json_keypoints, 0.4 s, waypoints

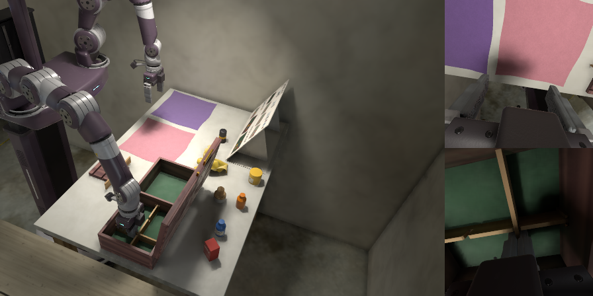R 527 -304 36, 1 0 -100, -1 -100 0, 5. L 301 270 211, 1 0 -100, -1 -100 0, 94. Base. Camera 958 -878 1060, -19 73 -66, 93 34 11
{"right": {"points": [526.3, -304.9, 156.0, 527.2, -291.9, 36.1, 527.1, -317.0, 36.0]}, "left": {"points": [300.3, 270.0, 330.6, 300.7, 213.0, 210.6, 301.9, 327.0, 210.5]}, "base": [0.0, 0.0, 0.000]}

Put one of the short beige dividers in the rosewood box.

{"right": {"points": [525.5, -305.0, 151.6, 526.1, -279.5, 31.7, 526.3, -329.6, 31.5]}, "left": {"points": [301.4, 269.7, 330.5, 301.8, 212.5, 210.5, 302.9, 326.5, 210.4]}}
